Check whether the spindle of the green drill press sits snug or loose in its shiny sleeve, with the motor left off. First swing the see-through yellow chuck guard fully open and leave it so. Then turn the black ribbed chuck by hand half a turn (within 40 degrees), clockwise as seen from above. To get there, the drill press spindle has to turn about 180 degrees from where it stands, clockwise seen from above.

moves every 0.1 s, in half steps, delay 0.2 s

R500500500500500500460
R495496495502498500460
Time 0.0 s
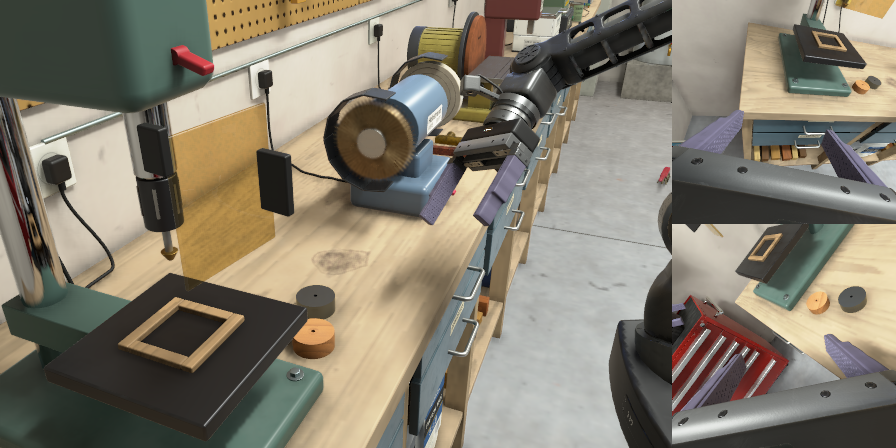C527 R537592431446560440455539580110e639516433 L512592301438559552563498578110e629519285

R486490489504498501460
R467482478507494503500
R446472466511490504500
R432466456515488505460
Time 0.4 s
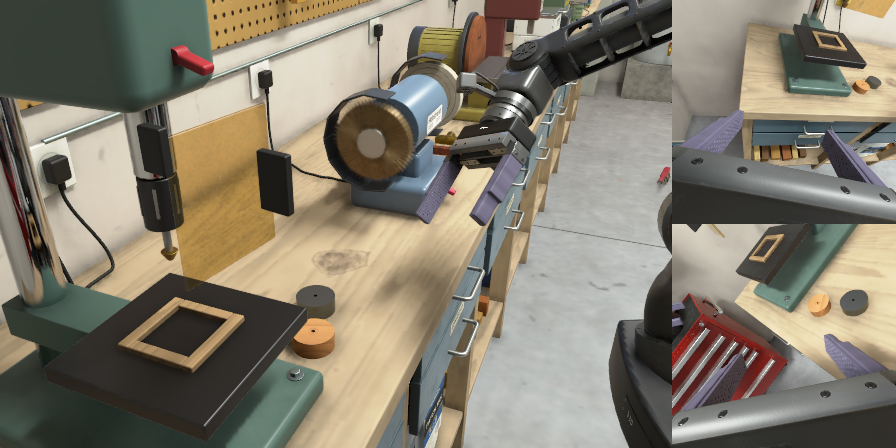C527 R533590428447561441452536580100e638516434 L512592301438559552563498578110e629519285

R427460451517488505460
R425458449517486505460
R423458450516486507460
R423458450516488507460
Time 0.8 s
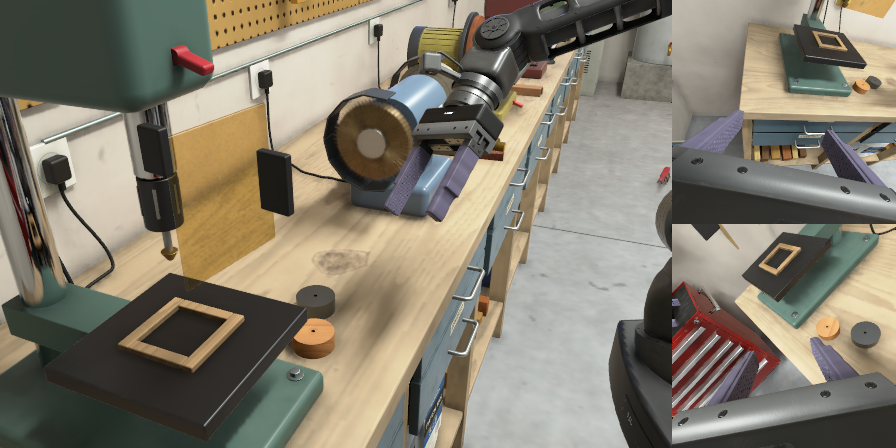C527 R517582418452567444443525579064e630515437 L512592301438559552563498578110e629519285

R425458449518488507460
R423458450518486507460
R423458450516486507463
R425460451515488505500
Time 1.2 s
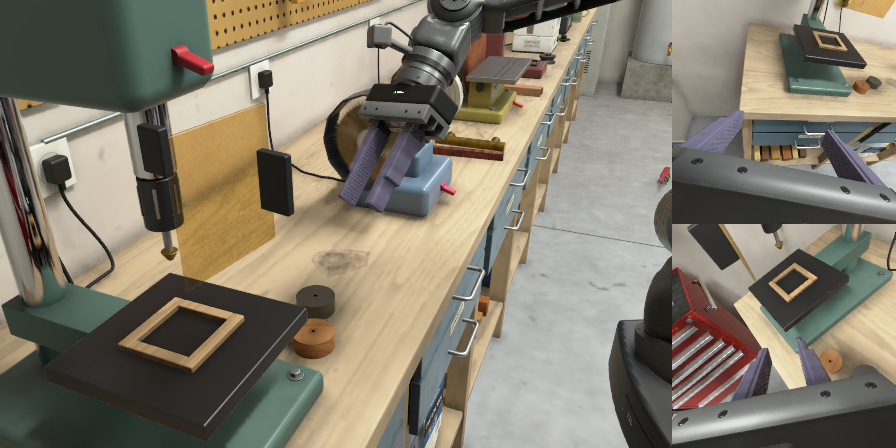C527 R498572405455573448433511574024e615514441 L512593301438559552563498578110e629519285

R432462454515488505500
R446470466511490506500
R465480478507494505500
R484488489505498503500
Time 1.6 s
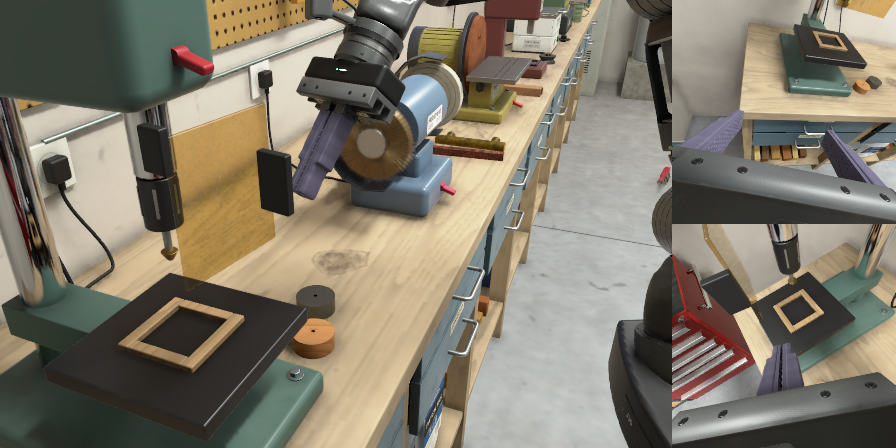C527 R485566397457576452427502569000e598517443 L512593300438559552563498578110e629519285

hold
hold
R502498502
hold
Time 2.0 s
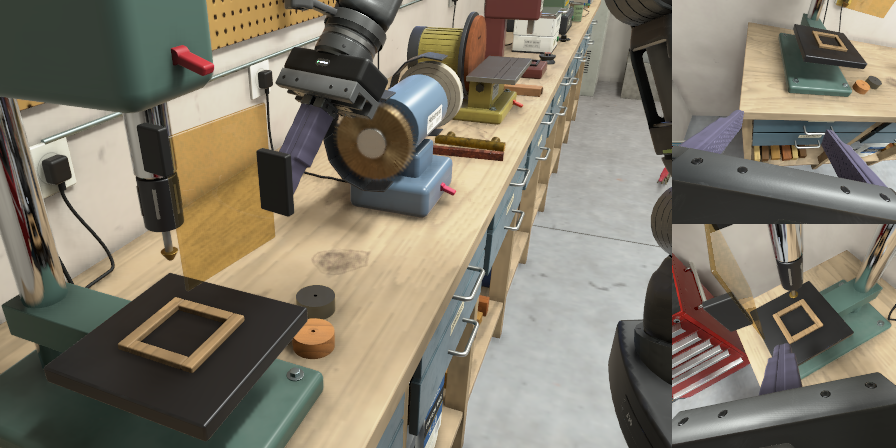C527 R483564395456577453427500568000e595518443 L512593301438559552563498578110e629519285

R497498494
R487500486
R477500474
R470498461
R475498456
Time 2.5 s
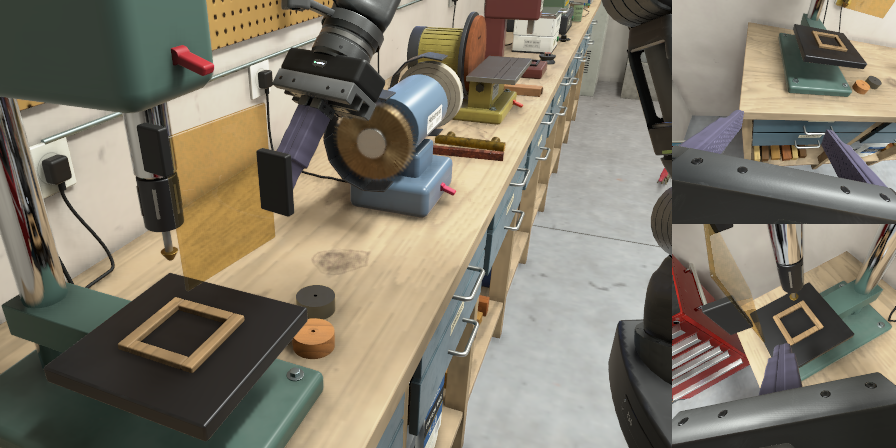C527 R480564393456577453427500568000e592519442 L512593301438559552563498578110e629519285

R485498454
R504498458
R526498464
R539498468500498500500
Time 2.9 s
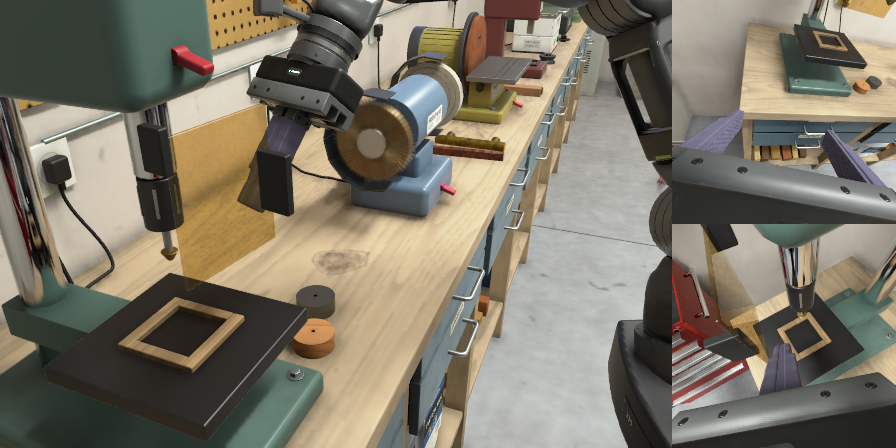C527 R475565384456577453427500568000e586520440 L512593300438559552563498578110e629519285

R542498465500494500500
R542498455500492500500
R544498443500490500500
R538498432500490500500
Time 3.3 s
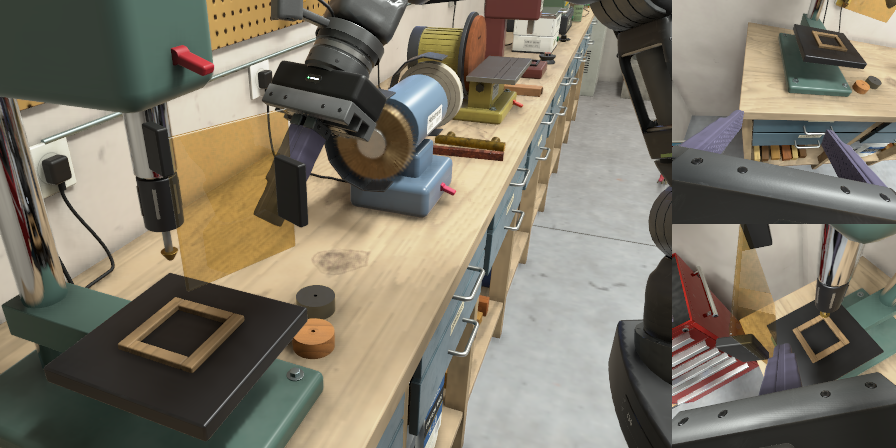C527 R484564374458577452425500566000e591518439 L512593301438559552563498578110e629519285

R528498425500490500500
R515498422500488500500
R500498427498488500500 L502498502
R492500440498492500500
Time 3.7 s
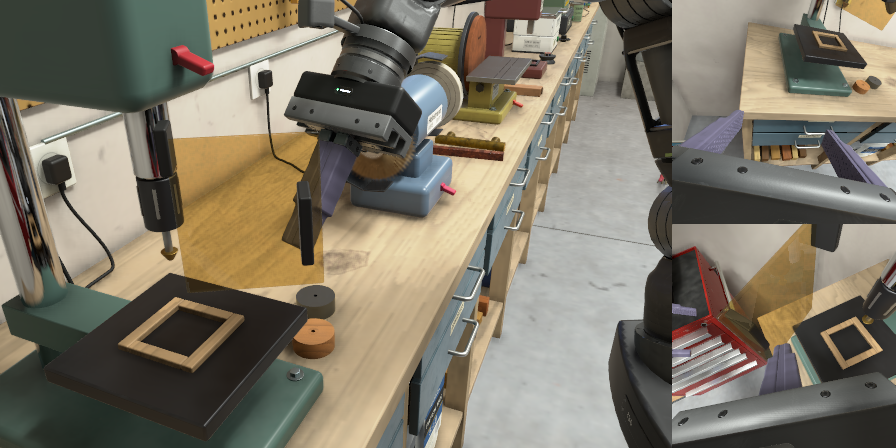C527 R490564360461577449420500560000e588518436 L512593300438559552563498578110e629519285

R491498455500494500500
R490498469500496500500
R492498481498496500500
R496498491
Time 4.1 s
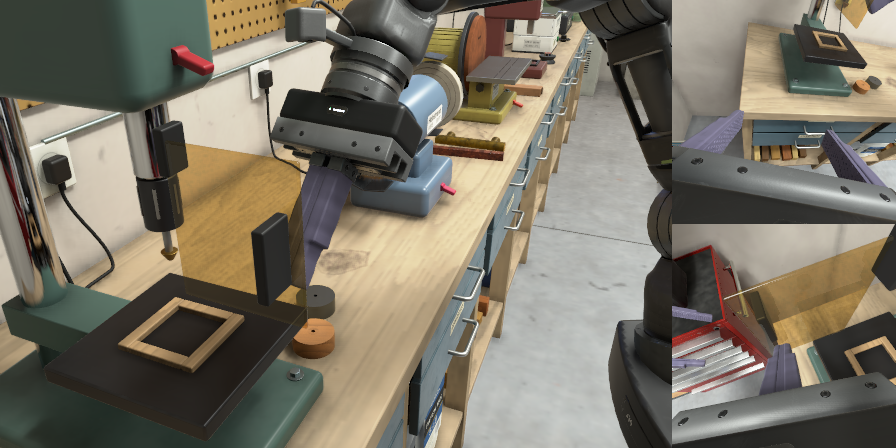C527 R488564348465577447417500555000e581520431 L512593301438559552563498578110e629519285

hold
hold
R500498500500500502540
R502496510498498502540
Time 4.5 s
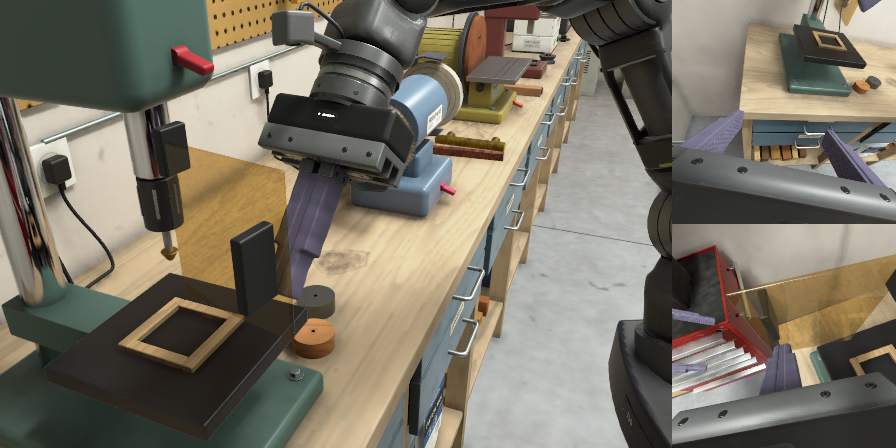C527 R487565346466577446416501554000e579521430 L512592301438559552563498578110e629519285

R503496524495498505540
R506496550489496506540
R508494572485492509540
R505492587483490509540
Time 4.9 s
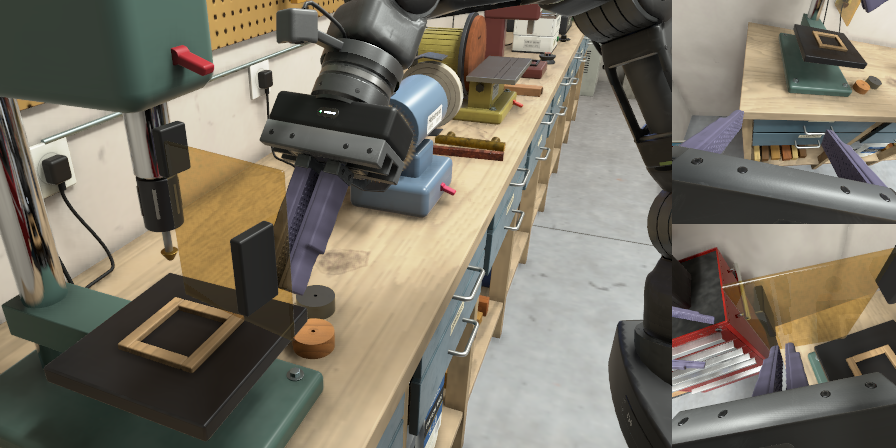C527 R487564351465574443415500552016e583520435 L512593300438559552563498578110e629519285

R498492592482490510538
R488494594480490510500
R477494590480488510500
R463494583480488510500e472526536
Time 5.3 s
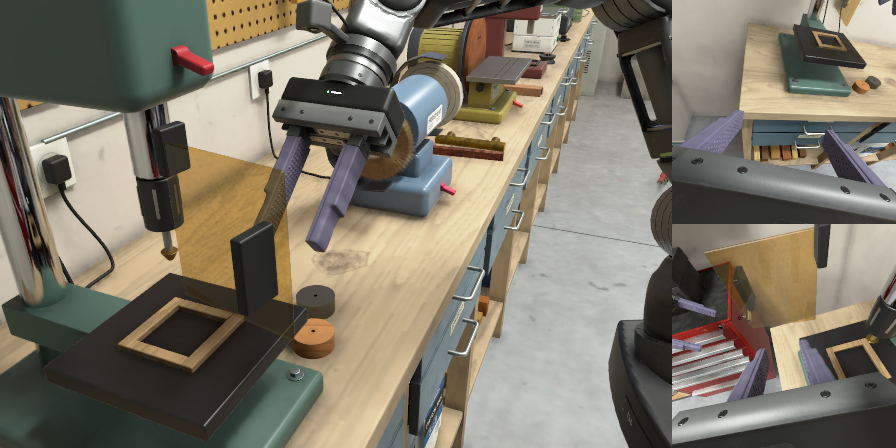C527 R486563371464562431411500546052e591519443 L512593301438559552563498578110e629519285

R449494575478488510500
R434494560478488510500
R424492539476486511500
R424494517475488509500
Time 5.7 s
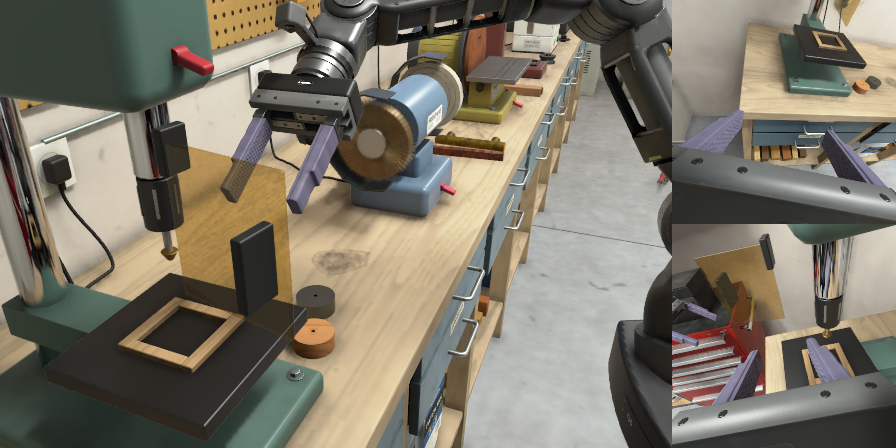C527 R473561388467545417407500537063e582527451 L512592301438559552563498578110e629519285

R428496498477490509500
R444496474485492507500
R460498461491496504500
R474496452494498501500
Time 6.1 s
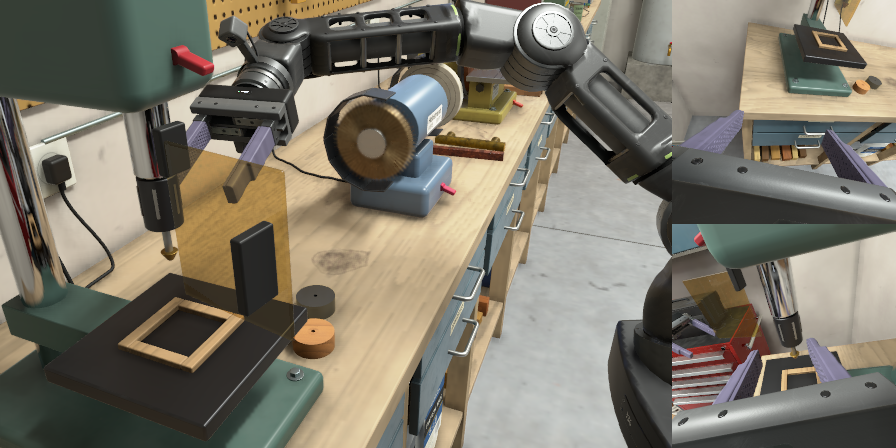C527 R459561387472532410405500530063e563542452 L512593301438559552563498578110e630519285

R485498452496500501500
R490498461
R495498473
R499498486498500500500
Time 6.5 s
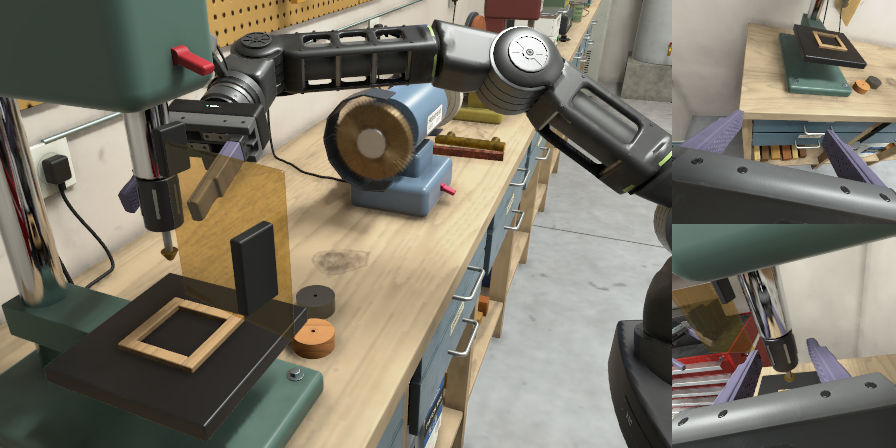C527 R455561377473529408404500529063e558546447 L512593301438559552563498578110e630519285

hold
hold
hold
hold
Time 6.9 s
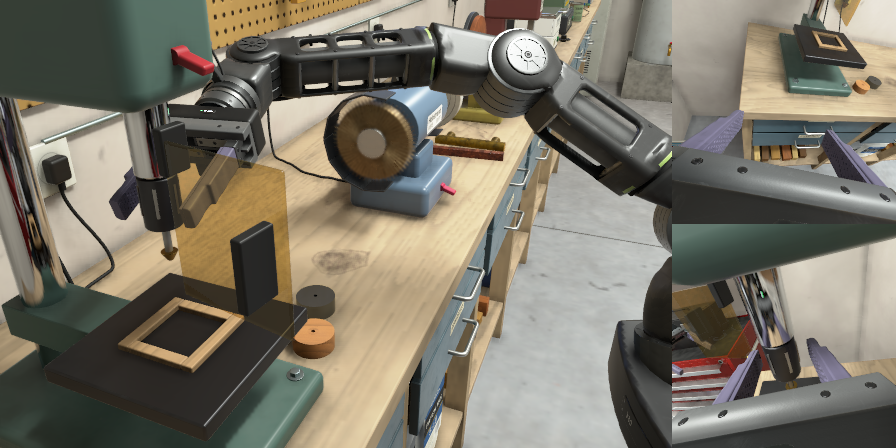C527 R454561375473528408404500529063e557546446 L512593301438559552563498578110e630519285

hold
R504496501
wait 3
R502498502500500502460
R502496502500502502460
R502496500500508500460
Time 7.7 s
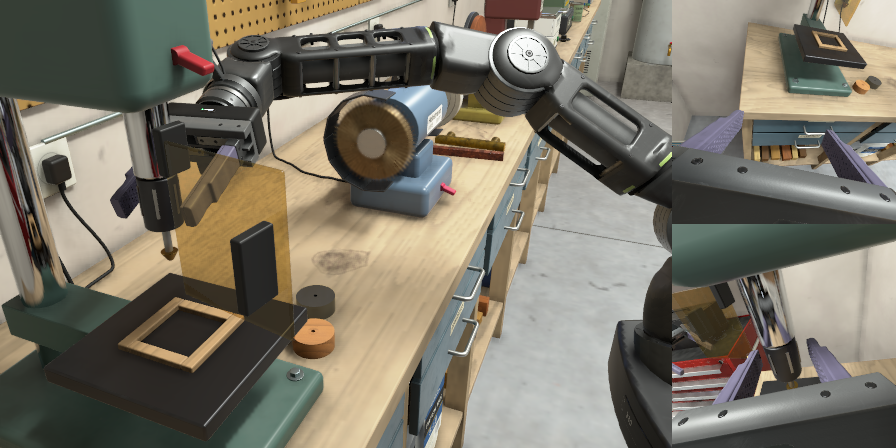C527 R454561376473528408404500529063e557546446 L512593301438559552563498578110e630519285

R502498500500516500500
R500498502500526500500
R498496502500534500460
R497498505500538500460
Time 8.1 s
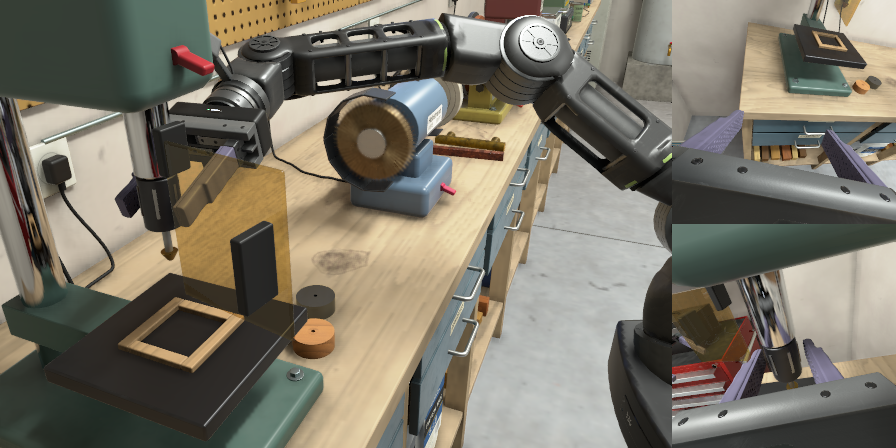C527 R454560376462528412408500540045e564540449 L512593301438559552563498578110e630519285

R497500505500538500462
R499500504500536500500
R499500504502536500500
R499500506502536500500
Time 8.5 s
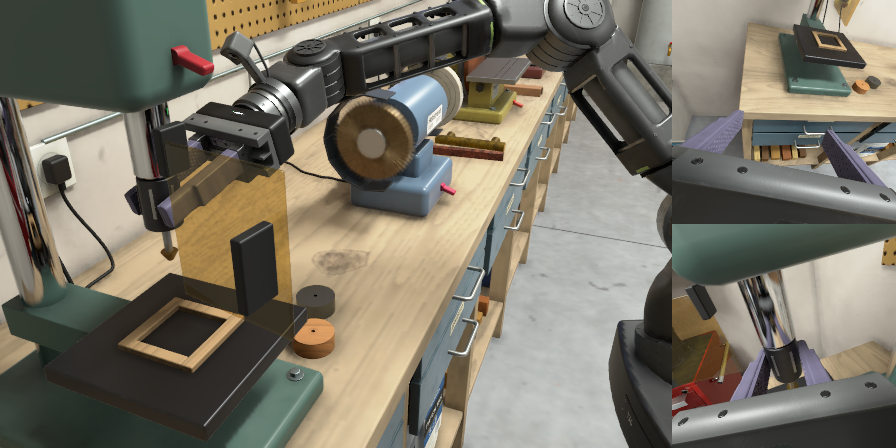C527 R453560376436528429426500567038e575530450 L512593301438559552563498578110e629519285

R499500506502536500500
R499500506502536500500
R499500506502536500500
R499500506502536500500
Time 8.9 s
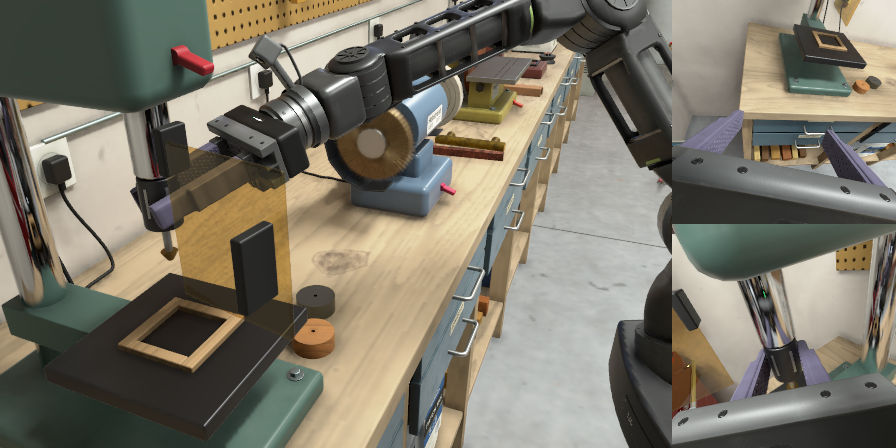C527 R452560377418528450448500586038e582526448 L512592301438559552563498578110e629519285

R499498506500536500500
R499498506500536500500e498488470
R499498506500534500500
R499498506500534500500
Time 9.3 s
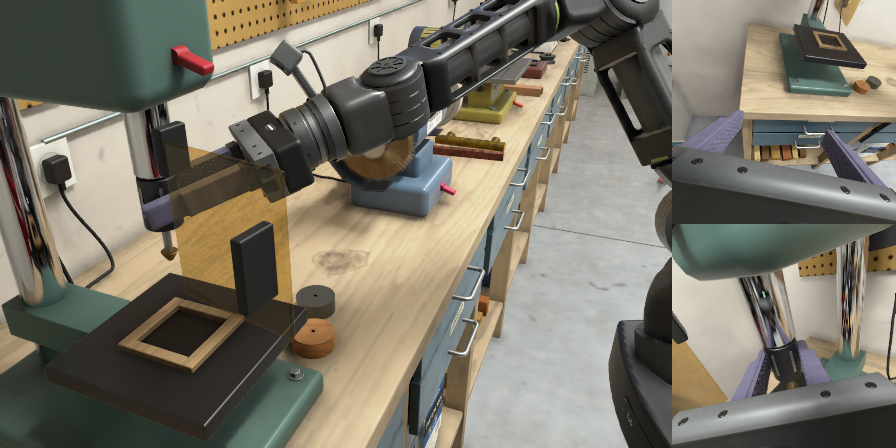C527 R452560378408528473471500596038e583523444 L512593301438559552563498578110e629519285

R500498508500536500500
R500498508500536500500
R500498508500536500500
R500498508500536500500
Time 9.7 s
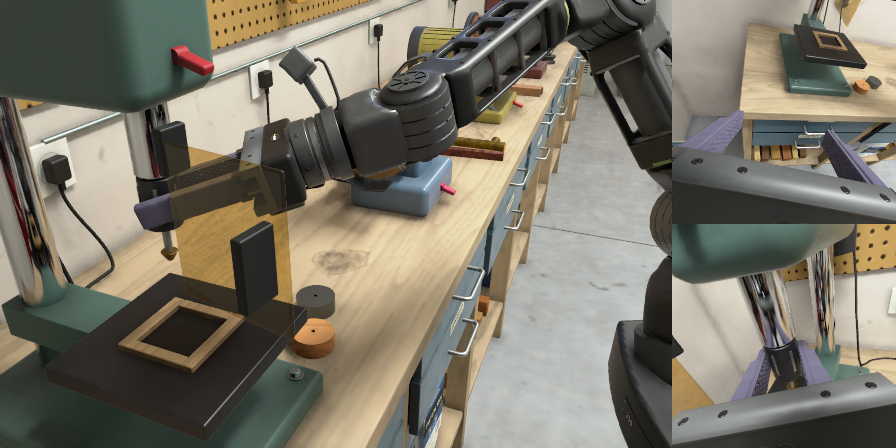C527 R452560379404528499499500600038e577524437 L512593300438559552563498578110e629519285

R502498508500534500516
R502498508500528500500 L502498502
R501498506500520500500
R501498506500510500500
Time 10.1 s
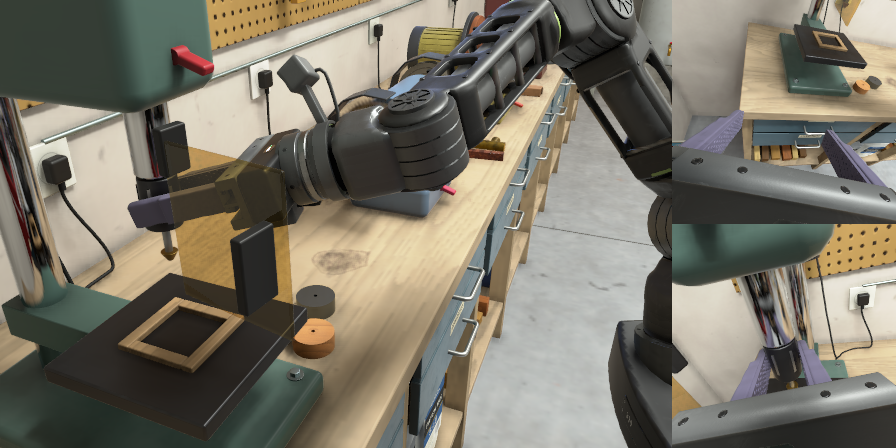C527 R452561380407528524525500597038e569527429 L512593300438559552563498578110e630519285

hold
hold
hold
hold
hold
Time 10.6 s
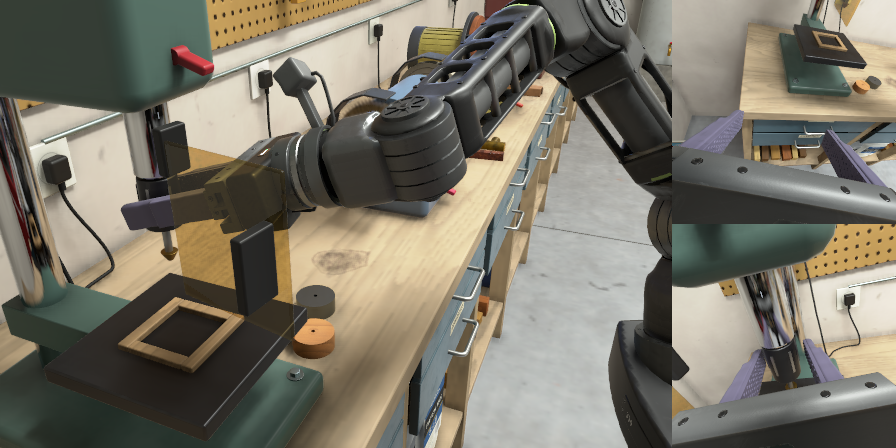C527 R452561381408529528529500596054e567528427 L512593300438559552563498578110e630519285

R502498500500492500500
R502498500500482500500
R502498500500474500500
R502498498500466500500
R501498496500462500500
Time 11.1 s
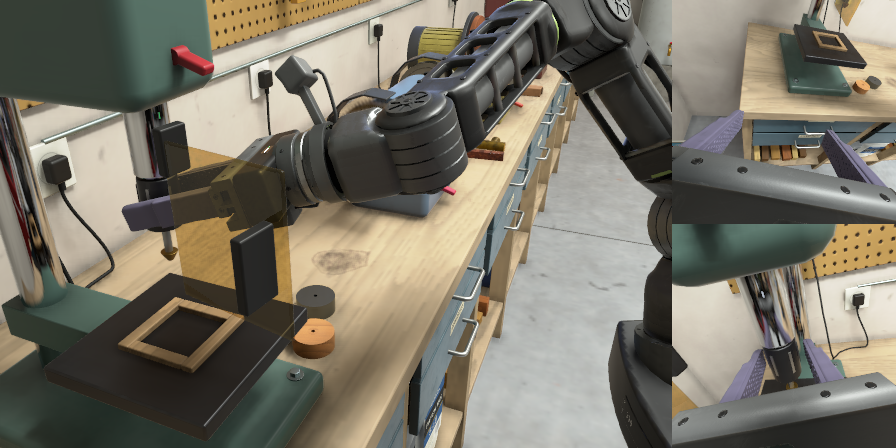C527 R452560380405529514515500599054e571526431 L512593300438559552563498578110e630519285

R501498496500462500500
R503500495500462500500
R503500495498462500500
R503498495498462500500
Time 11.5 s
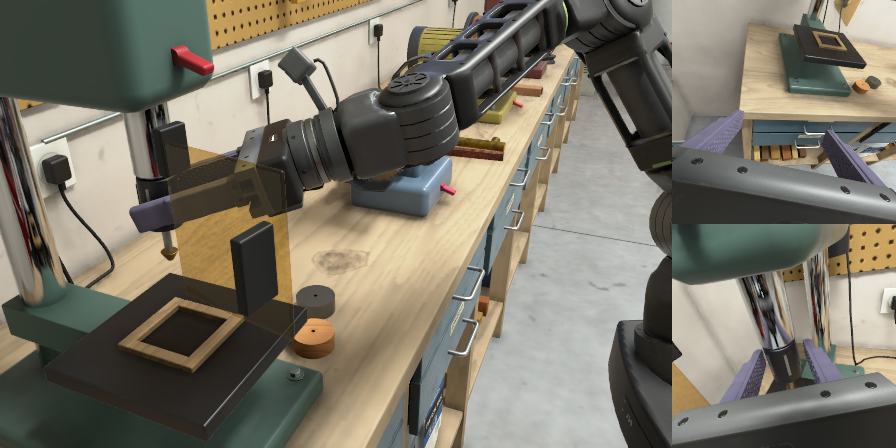C527 R451561379405528487486499599054e579523440 L512593300438559552563498578110e629519285

R503498495500462500500
R505498495500462500500
R505498495500460500500
R506498497500460500500
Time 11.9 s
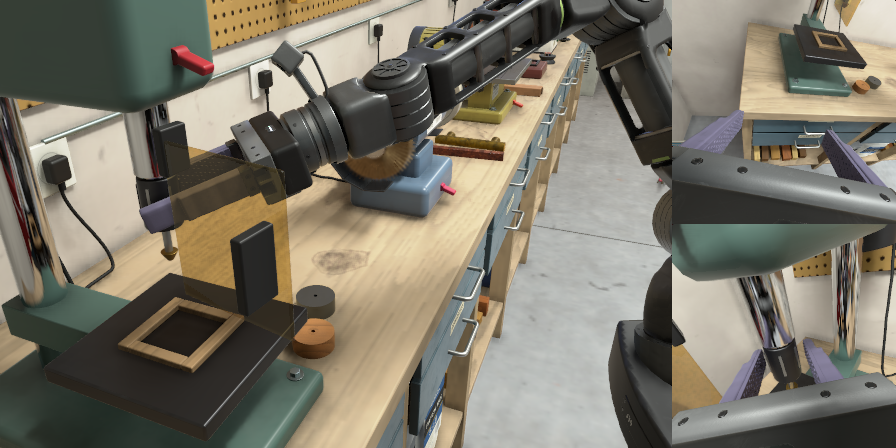C527 R452561378411528464462500593054e583523445 L512593301438559552563498578110e629519285

R505498495500462500500
R505498495498462500500
R506498497498462500500
R507496497500462500500
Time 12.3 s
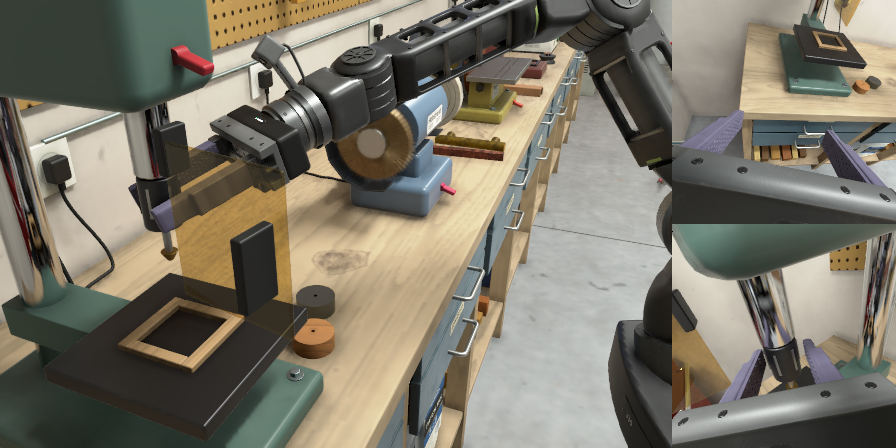C527 R452561377425528440437500578054e581527449 L512593301438559552563498578110e629519285

R507498495500462500500
R507498495500462500500
R507498497500462500500
R509498496498462500500
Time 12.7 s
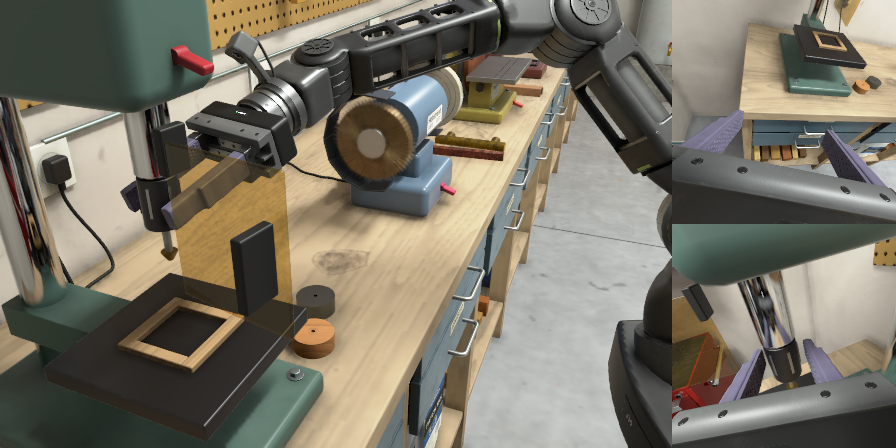C527 R453561376445529421418500557054e572533451 L512592301438559552563498578110e630519285

R508500498498464500460
R506498499500470500460
R506498499500478500460
hold
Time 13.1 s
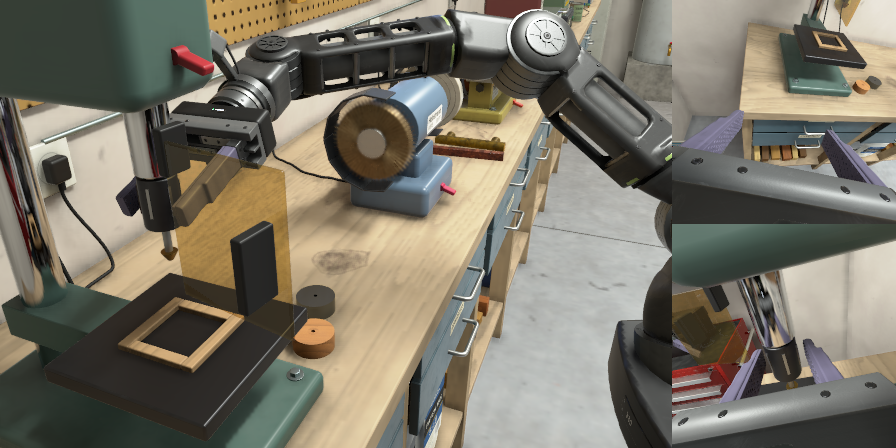C527 R454561376469529409405500532054e560543448 L512593301438559552563498578110e630519285

hold
R502496500500506500460
R500498500500516500462
R498498502500526500500
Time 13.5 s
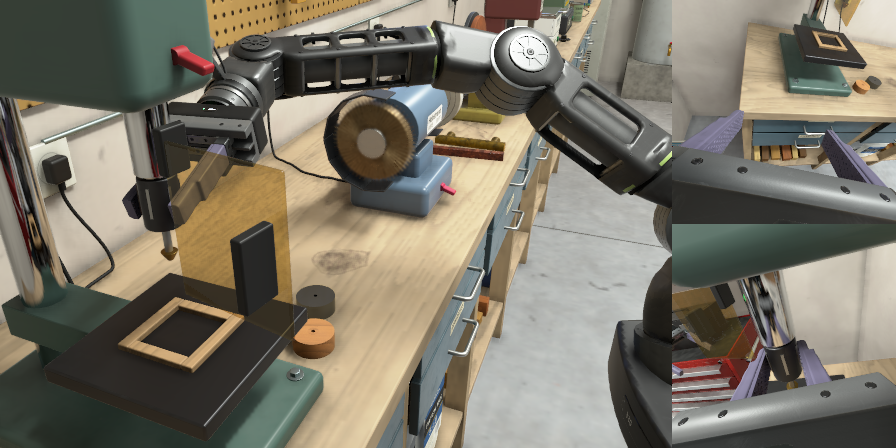C527 R454561376469528409405500532038e559545447 L512592301438559552563498578110e630519285

R498498502500534500500
R496498503500536500500
R498498502502536500500
R496498503502536500500
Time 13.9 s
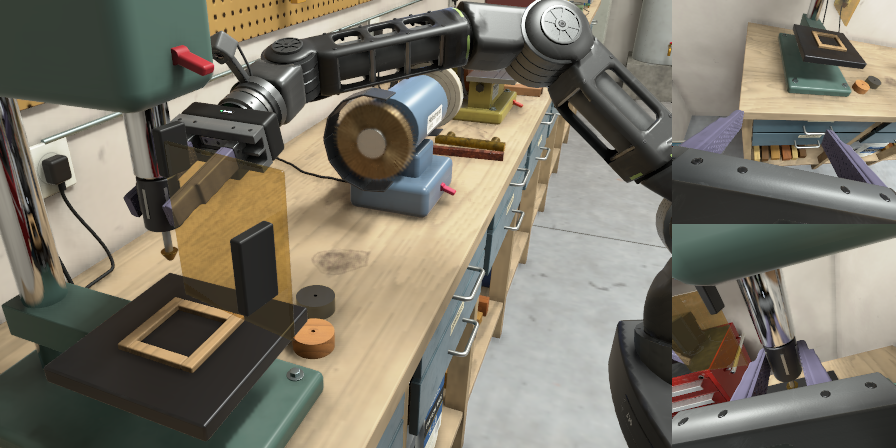C527 R454561376449528418415500553038e570535451 L512592301438559552563498578110e629519285

R496498503502536500500
R497498505502536500500
R497498505502536500500
R497498505502536500500
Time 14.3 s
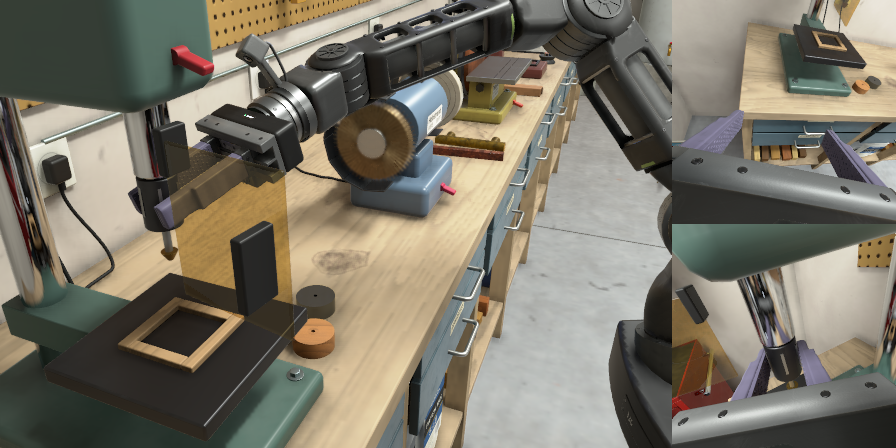C527 R453561377428528436434500575038e580528450 L512592301438559552563498578110e629519285

R497498505502536500500
R497498505500536500500
R497496507500536500500
R497496507500536500500
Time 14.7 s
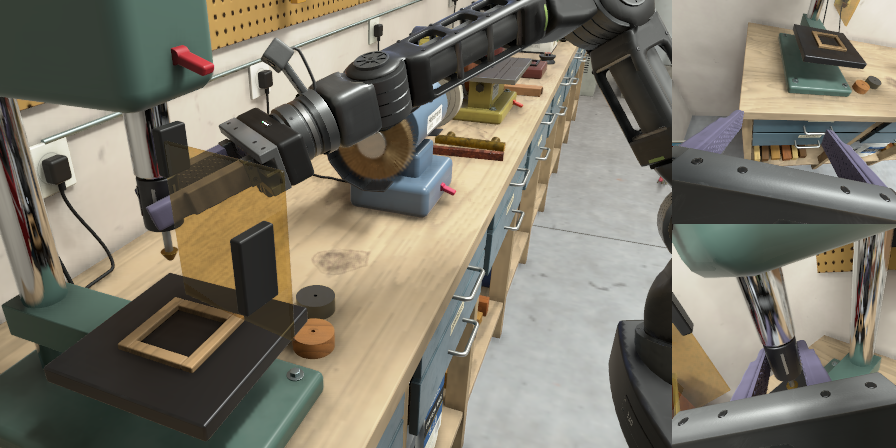C527 R452561378412528463461500592038e583524447 L512592300438559552563498578110e629519285

R497496507500536500500
R497496507500536500500
R497496507500536500500
R497496507500536500500
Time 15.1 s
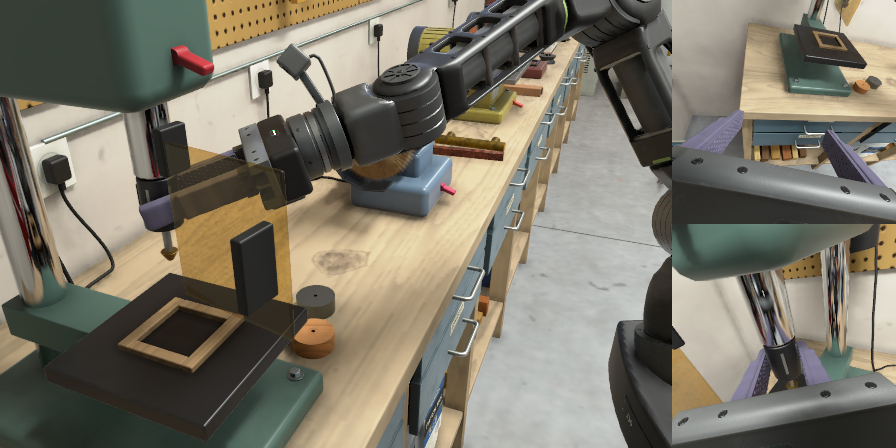C527 R452561379405528486485500599038e580523441 L512593300438559552563498578110e629519285

R498496509500536500500
R498496509500534500500
R500496508500534502535
R500496508500528502500
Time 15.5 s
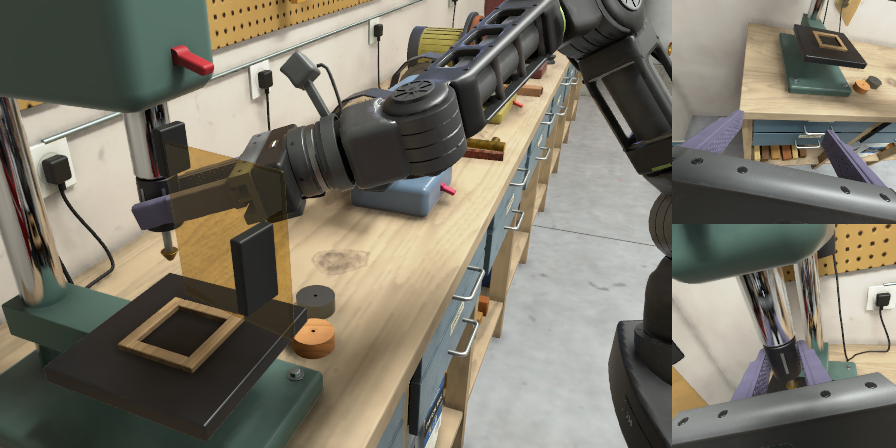C527 R452561380405529516516500599038e572526434 L512593300438559552563498578110e630519285

R499496506500520502500
R499496506500510500500
hold
hold
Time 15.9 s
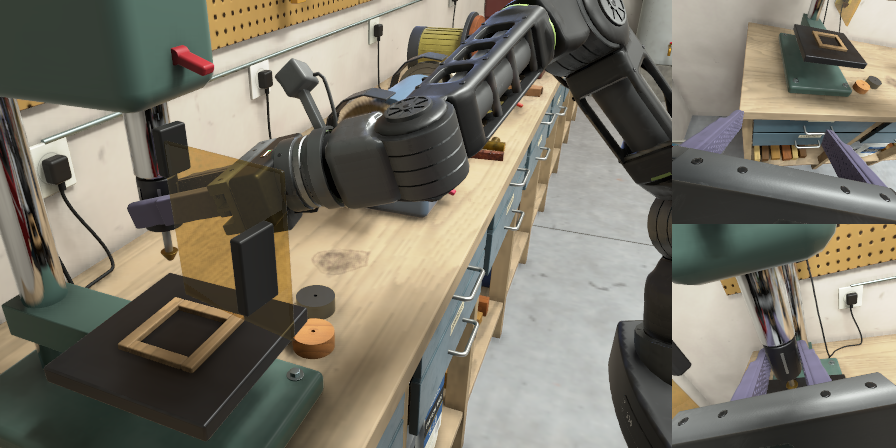C527 R452561381408529528529500596045e567528427 L512593300438559552563498578110e630519285

hold
hold
hold
hold
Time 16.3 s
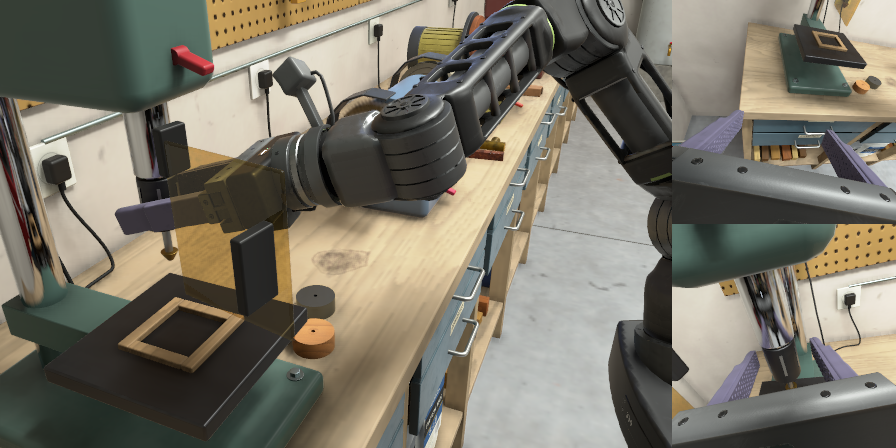C527 R452561381408529528529500596073e567528427 L512593300438559552563498578110e630519285

hold
R514494497
R531490492
R557482487
R578478491500500498500e553462500
R589482509495500487500e571456511
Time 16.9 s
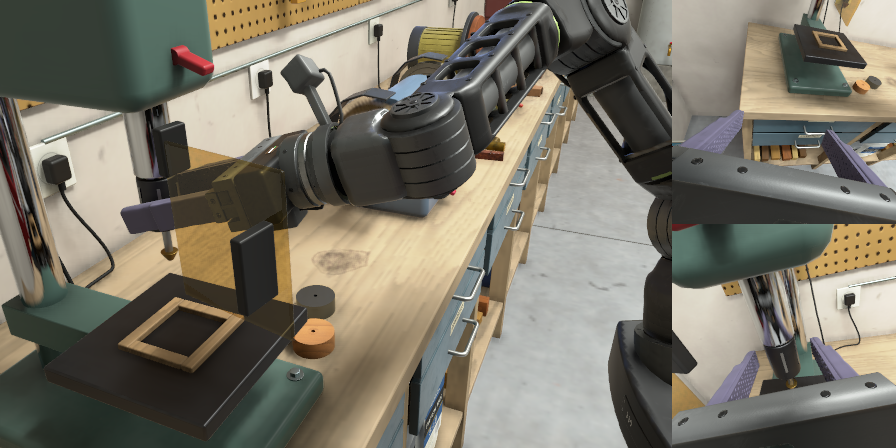C527 R458559379408529527529500596073e570526428 L512593300438559552563498578110e630519285

R591486529493502473500
R581494539489502465500
R569498540489500463500
R551500531490500469500
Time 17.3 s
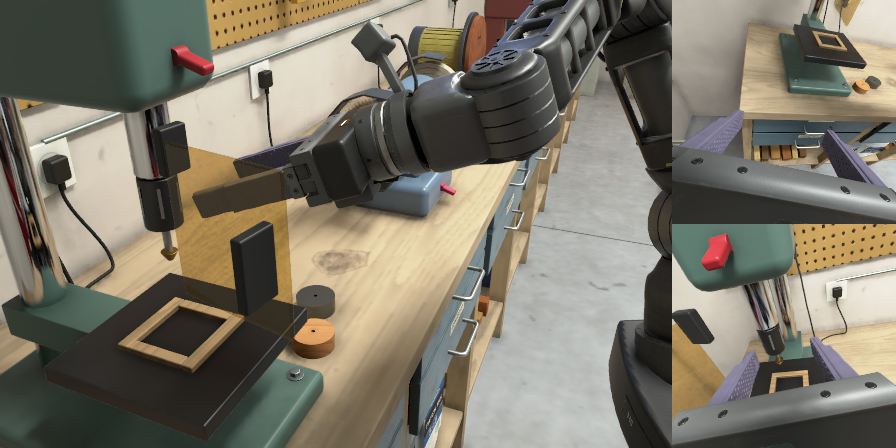C527 R475556382413541526529500596073e586518432 L512593300438559552563498577110e629519285

R534498520493500477500
R519500513
R507500505499500496500
hold
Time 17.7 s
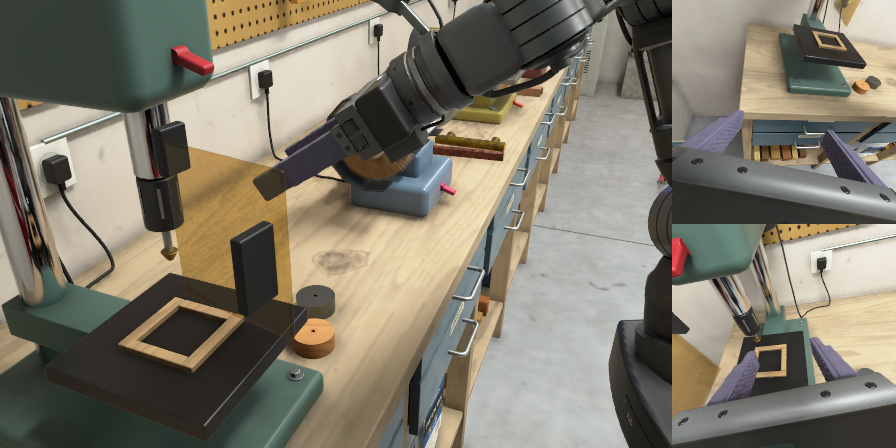C527 R485556388423559523529500596073e594516435 L512593300438559552563498578110e629519285

R500498502
hold
hold
R501498504
hold
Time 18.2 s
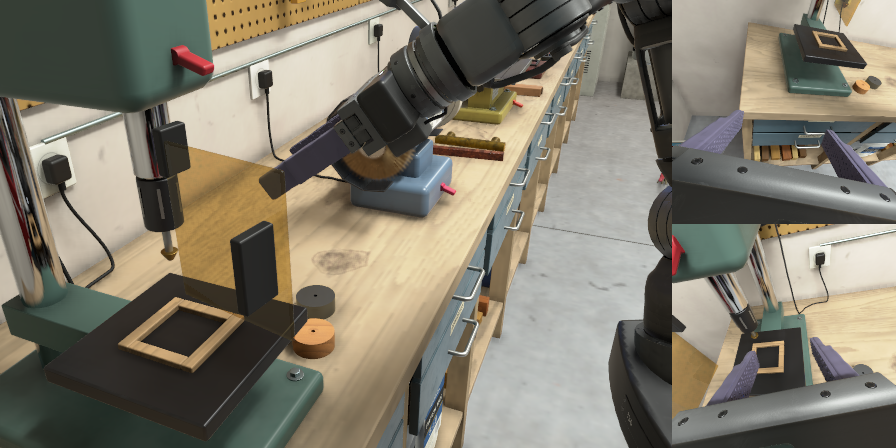C527 R484556388423559523529500596073e593516435 L512593300438559552563498578110e629519285

R501500504
hold
hold
R502498502
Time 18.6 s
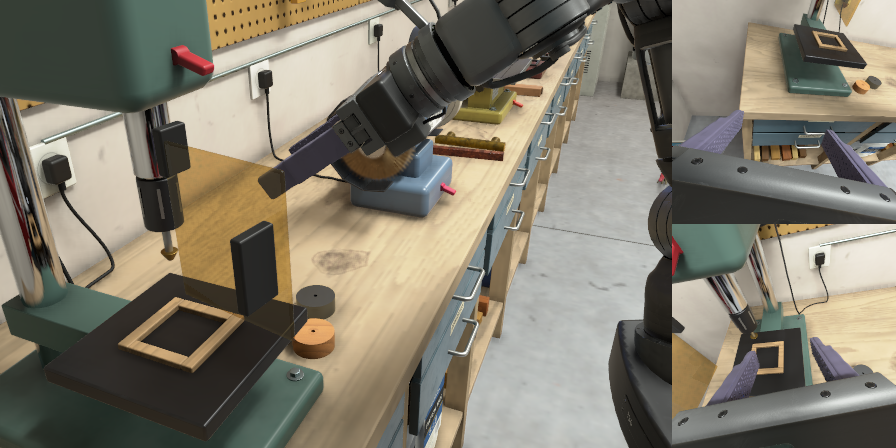C527 R484556388423559523529500596073e594516435 L512593300438559552563498578110e629519285

hold
hold
hold
hold
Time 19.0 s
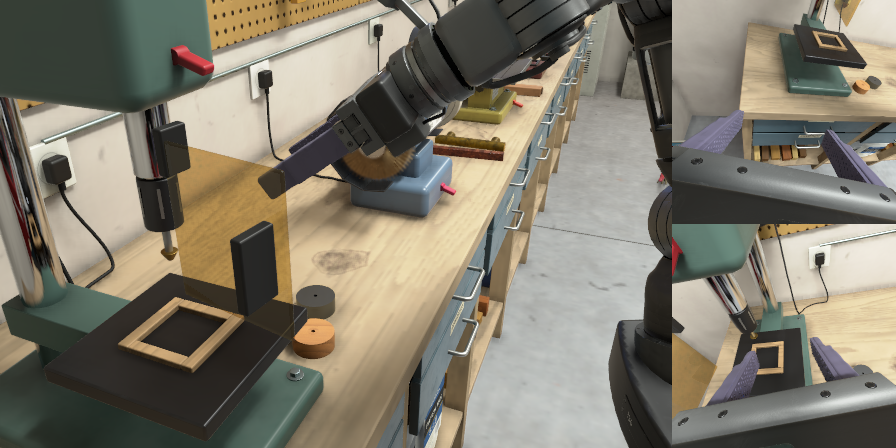C527 R484556388423559523529500596073e594516435 L512593300438559552563498578110e629519285

hold
hold
hold
hold
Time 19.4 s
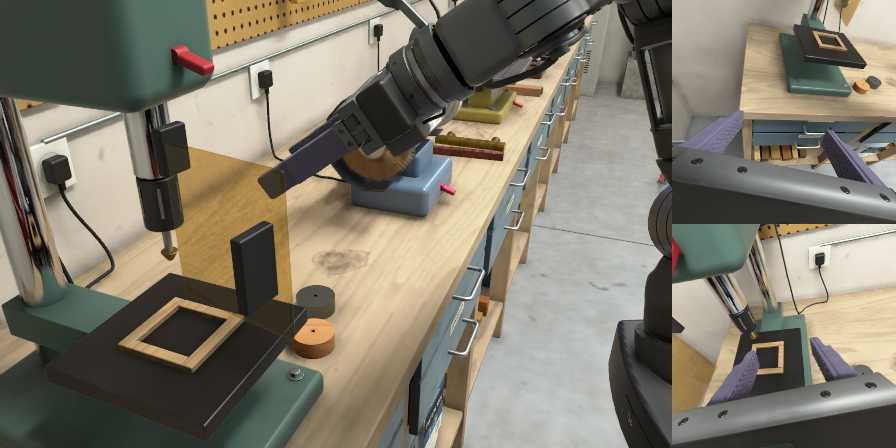C527 R484556388423559523529500596073e594516435 L512593300438559552563498578110e629519285

done
